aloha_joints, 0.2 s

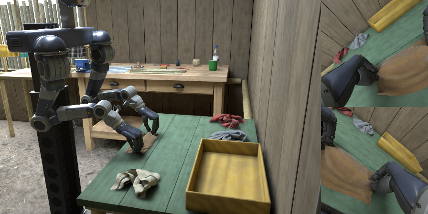R joints 29 -29 -40 121 -15 -56 2, 362 -89 22, 9 8 -99, 99 5 10, 0, tips 16 38 125, 23 51 126, 4 51 125, -13 47 122, -28 49 109. L joints -9 -18 -10 120 -11 -61 18, 376 105 22, 9 -8 -99, -99 5 -9, 0, tips 15 -40 125, 23 -53 126, 2 -48 126, -13 -47 122, -27 -49 110. Torso joints 569. Base. Camera 776 -1149 580, -26 92 -30, 97 26 -2
[-0.162, -0.310, -0.176, 2.101, -0.191, -1.066, 0.315, 0.00, 0.015, -0.040, 0.125, 0.023, -0.053, 0.126, 0.002, -0.048, 0.126, -0.013, -0.047, 0.122, -0.027, -0.049, 0.110, 0.512, -0.498, -0.704, 2.116, -0.269, -0.972, 0.043, 0.00, 0.016, 0.038, 0.125, 0.023, 0.051, 0.126, 0.004, 0.051, 0.125, -0.013, 0.047, 0.122, -0.028, 0.049, 0.109, 0.569, 0.000, 0.000, 0.000]

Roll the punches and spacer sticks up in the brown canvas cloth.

[-0.161, -0.299, -0.178, 2.119, -0.188, -1.095, 0.311, 0.00, 0.019, -0.071, 0.110, 0.019, -0.032, 0.117, 0.004, -0.039, 0.121, -0.013, -0.047, 0.122, -0.027, -0.049, 0.110, 0.519, -0.482, -0.723, 2.136, -0.274, -1.007, 0.051, 0.00, 0.018, 0.070, 0.110, 0.019, 0.032, 0.116, 0.005, 0.044, 0.121, -0.013, 0.046, 0.122, -0.028, 0.049, 0.109, 0.569, 0.000, 0.000, 0.000]
